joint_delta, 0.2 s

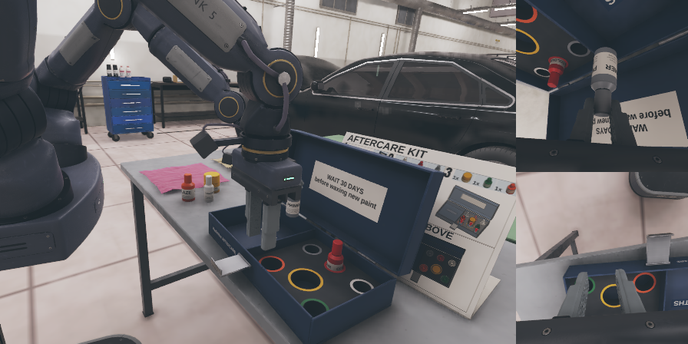R joints 39 24 18 101 -32 53 -12, 417 -405 171, 0 0 -100, -15 99 0, 32. L joints -50 69 -21 75 12 7 -8, 587 -217 162, 55 -41 -72, 60 80 0, 17. Torso joints 571. Base. Camera 247 -770 403, 38 87 -32, 92 -39 4

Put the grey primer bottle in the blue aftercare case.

L468572464387518556544483 B500500500
